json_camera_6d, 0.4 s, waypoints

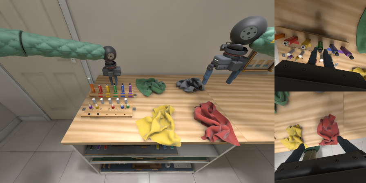R 383 -49 482, 0 77 64, 100 -2 2, 110. L -164 -59 717, 0 77 64, 100 -1 0, 21. Base. Camera 532, 0 -77 -64
{"right": {"position": [0.383, -0.049, 0.482], "rotation": [-0.030, -0.639, 0.769, 1.000, -0.021, 0.022], "gripper": 0.110}, "left": {"position": [-0.164, -0.059, 0.717], "rotation": [-0.002, -0.637, 0.771, 1.000, -0.005, -0.001], "gripper": 0.021}, "base": [0.000, 0.000, 0.000]}

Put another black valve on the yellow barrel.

{"right": {"position": [0.383, -0.049, 0.483], "rotation": [-0.030, -0.639, 0.769, 1.000, -0.021, 0.021], "gripper": 0.110}, "left": {"position": [-0.165, -0.069, 0.706], "rotation": [-0.002, -0.638, 0.770, 1.000, -0.005, -0.002], "gripper": 0.022}, "base": [0.000, 0.000, 0.000]}
